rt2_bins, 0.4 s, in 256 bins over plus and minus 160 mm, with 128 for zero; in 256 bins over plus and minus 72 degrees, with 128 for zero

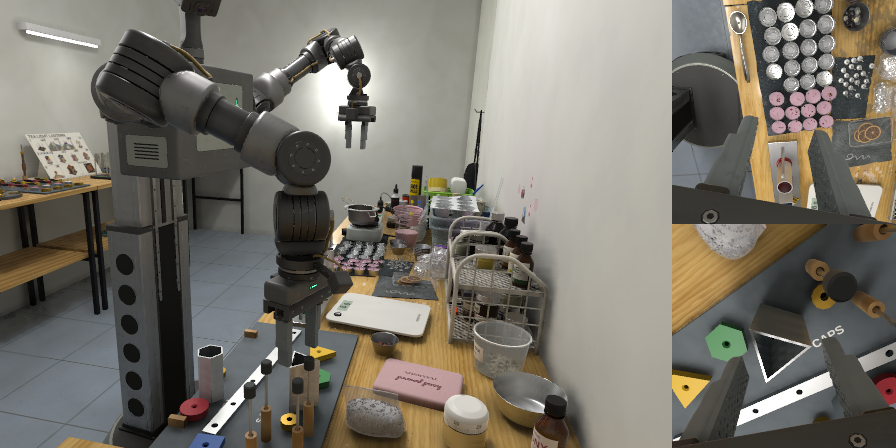R 560 -462 112, 0 0 -100, -23 -97 0, 57. L 399 350 370, 0 0 -100, 98 -18 0, 40. Base. Camera 803 -1037 461, -31 92 -24, 95 32 4

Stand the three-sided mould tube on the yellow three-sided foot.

0 128 128 104 128 128 128 122 128 128 128 128 128 128 163 128 128 128
